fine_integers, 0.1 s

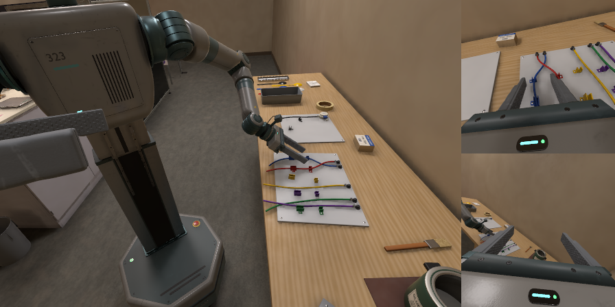R 581 -33 1333, 15 99 -7, 95 -12 28, 128. L 311 623 843, 55 61 -57, 75 -67 0, 66. Camera 785 -9 1418, -70 41 -59, 55 83 -7
58065,-3258,133338,-12331,-14204,-14751,12800,31065,62260,84273,-22737,-10216,-11901,6555

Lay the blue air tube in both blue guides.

58090,-3267,133317,-12319,-14201,-14763,12800,32585,60931,84339,-22544,-10486,-11777,6555
